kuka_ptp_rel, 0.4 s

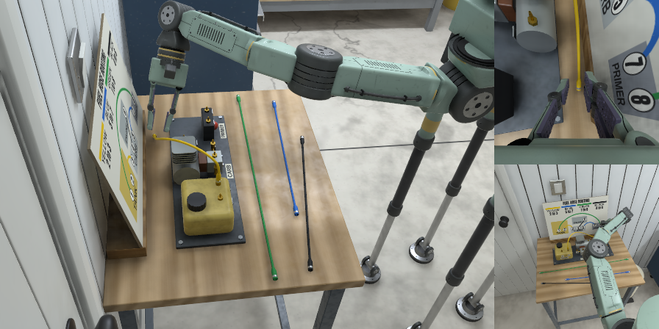R joints 10 103 103 59 -76 -100 44, 833 -311 45, 39 42 -82, 89 -39 22, 26. Torso joints 591. Base. Camera 1091 602 845, -34 -62 -70, -90 44 5

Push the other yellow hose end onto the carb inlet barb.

PTP_REL {A1 -0.50, A2 -0.27, A3 0.25, A4 0.79, A5 0.64, A6 0.51, A7 -0.19}
